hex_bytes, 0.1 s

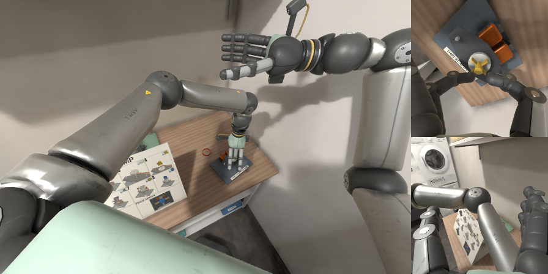R 50 134 346, -99 7 9, 9 2 100, 126, tips 0 -75 145, 23 74 147, 0 74 147, -23 74 147. L 141 619 425, 0 100 -3, 9 3 100, 16, tips 0 20 128, 23 -100 132, 0 -14 129, -23 -100 131. Base. Camera 738, 0 76 65, 100 0 0

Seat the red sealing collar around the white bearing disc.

8008008008008008000008008008008008008008008008008008008007F37FB810800800800CFD80080080080080680D8008008008007FE80C800800800
